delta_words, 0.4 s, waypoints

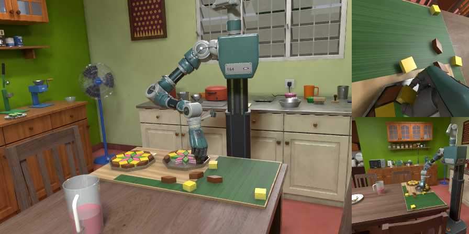R 80 502 1327, -12 93 36, 30 38 -88, 19, tips 15 23 124, 15 71 125, 6 44 71, -10 40 63, -22 39 57. Base. Camera 1302, -1 22 97, 100 6 0

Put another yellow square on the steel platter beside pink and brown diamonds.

R down 2 away 2 tipaway 0 open 1t500499500i500501500m500500501r500500500l500500500 B500501500
